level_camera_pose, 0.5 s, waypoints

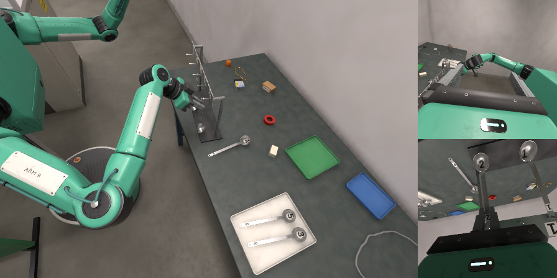R 9 540 501, 69 70 19, -25 -1 97, 11. L -231 274 754, 18 7 -98, -98 -11 -19, 110. Base. Camera 773, 7 84 54, 100 -8 0
R502635375569570519475499597011 L442568438518507402402489481110 B500500500

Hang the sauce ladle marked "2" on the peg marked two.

R505635376569570519475499597000
